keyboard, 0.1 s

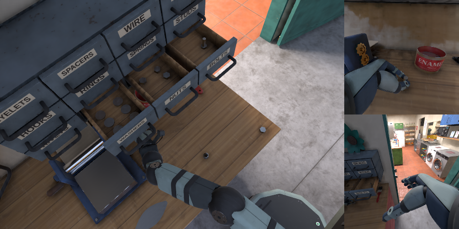R 422 358 499, -71 65 -25, -24 11 96, 81, tips 13 -10 103, 18 89 104, 3 90 105, -11 90 102. L -172 856 353, 28 64 71, 93 -1 -36, 0, tips 12 -30 104, 13 -49 105, 5 -37 58, -8 -34 52. Camera 891, -8 90 42, 100 9 0

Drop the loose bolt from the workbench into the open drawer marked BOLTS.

L> d7 r10 s5 i1
